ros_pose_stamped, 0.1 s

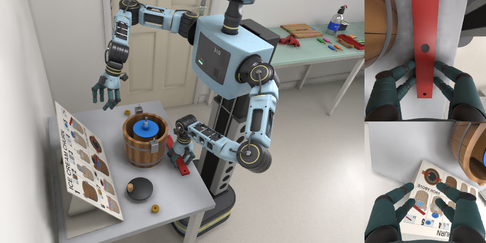R 522 -140 227, 36 8 -93, -33 94 -5, 42, tips 18 -29 131, 19 29 131, -19 29 131, -19 -29 131. L 286 122 15, 0 0 -100, -99 16 0, 35, tips 19 25 131, 19 -27 131, -19 -27 131, -19 25 131. Base. Camera 797 737 952, -47 -59 -66, -84 53 12
right_pose: {position: {x: 0.5222, y: -0.1402, z: 0.2272}, orientation: {x: -0.169, y: 0.968, z: 0.007, w: 0.186}}
right_gripper: {position: 0.0418}
right_thumb: {thumb_x: 0.0183, thumb_y: -0.0290, thumb_z: 0.1308}
right_index: {index_x: 0.0186, index_y: 0.0290, index_z: 0.1313}
right_middle: {middle_x: -0.0186, middle_y: 0.0286, middle_z: 0.1309}
right_ring: {ring_x: -0.0186, ring_y: -0.0292, ring_z: 0.1313}
left_pose: {position: {x: 0.2861, y: 0.1225, z: 0.0147}, orientation: {x: -0.649, y: 0.761, z: -0.001, w: 0.000}}
left_gripper: {position: 0.0351}
left_thumb: {thumb_x: 0.0187, thumb_y: 0.0246, thumb_z: 0.1310}
left_index: {index_x: 0.0186, index_y: -0.0266, index_z: 0.1311}
left_middle: {middle_x: -0.0186, middle_y: -0.0270, middle_z: 0.1312}
left_ring: {ring_x: -0.0186, ring_y: 0.0247, ring_z: 0.1309}
base: {forward: 0.0000, left: 0.0000, turn_left: 0.000}

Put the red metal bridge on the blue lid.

right_pose: {position: {x: 0.5221, y: -0.1400, z: 0.2273}, orientation: {x: -0.169, y: 0.968, z: 0.007, w: 0.186}}
right_thumb: {thumb_x: 0.0183, thumb_y: -0.0295, thumb_z: 0.1308}
right_index: {index_x: 0.0186, index_y: 0.0291, index_z: 0.1312}
right_middle: {middle_x: -0.0186, middle_y: 0.0286, middle_z: 0.1308}
right_ring: {ring_x: -0.0186, ring_y: -0.0293, ring_z: 0.1313}
left_pose: {position: {x: 0.2861, y: 0.1227, z: 0.0137}, orientation: {x: -0.649, y: 0.761, z: 0.000, w: 0.000}}
left_gripper: {position: 0.0182}
left_thumb: {thumb_x: 0.0187, thumb_y: 0.0149, thumb_z: 0.1282}
left_index: {index_x: 0.0186, index_y: -0.0117, index_z: 0.1263}
left_middle: {middle_x: -0.0186, middle_y: -0.0119, middle_z: 0.1263}
left_ring: {ring_x: -0.0186, ring_y: 0.0105, ring_z: 0.1260}
base: {forward: 0.0002, left: 0.0002, turn_left: 0.001}
